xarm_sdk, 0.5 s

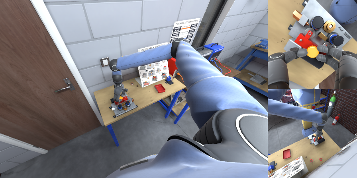R 706 -184 81, -1 0 -100, -60 80 0, 26, tips 0 -25 158, 15 23 160, -15 23 160. Base. Camera 130 -43 813, 62 -30 -72, -44 -90 0
arm.set_servo_cartesian([705.6, -184.0, 81.4, 179.9, -0.3, -142.9])
arm.set_gripper_position(144)
arm.move_thumb(0.0, -25.4, 158.2)
arm.move_index(15.2, 22.9, 159.6)
arm.move_middle(-15.2, 22.7, 159.6)
base.move(0.0, 0.0, 0.0)

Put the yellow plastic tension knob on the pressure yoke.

arm.set_servo_cartesian([705.4, -182.5, 80.2, 180.5, 0.1, -199.2])
arm.set_gripper_position(60)
arm.move_thumb(0.0, -10.8, 151.6)
arm.move_index(15.2, 9.8, 153.6)
arm.move_middle(-15.2, 8.3, 152.4)
base.move(0.0, -0.1, 0.0)
